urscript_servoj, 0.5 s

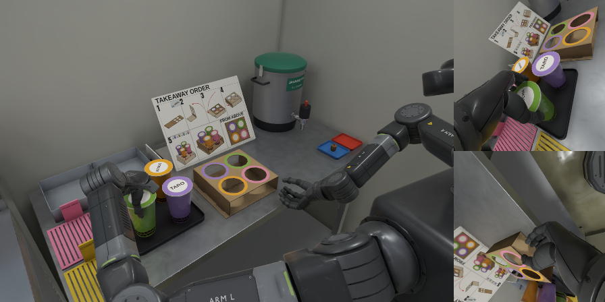R joints 91 21 -117 118 20 -70 -85, 489 -1 73, 92 39 -8, -3 -13 -99, 26, tips 15 27 124, 21 68 125, 4 67 126, -12 68 121, -27 70 109. L joints 48 69 -30 80 96 -65 -34, 530 463 146, 11 -8 -99, -84 53 -14, 83, tips 22 -3 125, 21 -109 123, -1 -92 130, -21 -86 123, -32 -103 103. Torso joints 263. Base. Camera -142 514 748, 75 -35 -56, -42 -91 0
servoj([1.5823, 0.3751, -2.0431, 2.0653, 0.3544, -1.2202, -1.4763]) # right
rq_move(186) # right
set_thumb([0.015, 0.027, 0.124]) # right
set_index([0.021, 0.068, 0.125]) # right
set_middle([0.004, 0.067, 0.126]) # right
set_ring([-0.012, 0.068, 0.121]) # right
set_little([-0.027, 0.070, 0.109]) # right
servoj([0.8453, 1.2067, -0.5192, 1.3925, 1.6806, -1.1370, -0.6002]) # left
rq_move(36) # left
set_thumb([0.022, -0.003, 0.125]) # left
set_index([0.021, -0.109, 0.123]) # left
set_middle([-0.001, -0.092, 0.130]) # left
set_ring([-0.021, -0.086, 0.123]) # left
set_little([-0.032, -0.103, 0.103]) # left
set_torso([0.263])
set_base([0.000, 0.000, 0.0000])

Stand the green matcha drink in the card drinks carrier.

servoj([1.5795, 0.3754, -2.0449, 2.0635, 0.3514, -1.2186, -1.4753]) # right
set_thumb([0.015, 0.026, 0.125]) # right
set_middle([0.004, 0.068, 0.126]) # right
servoj([1.1929, 1.1498, -0.5476, 1.3511, 1.6027, -1.4187, -0.4736]) # left
rq_move(75) # left
set_thumb([0.017, -0.022, 0.125]) # left
set_middle([0.000, -0.081, 0.130]) # left
set_ring([-0.019, -0.073, 0.122]) # left
set_little([-0.028, -0.104, 0.102]) # left
set_torso([0.264])
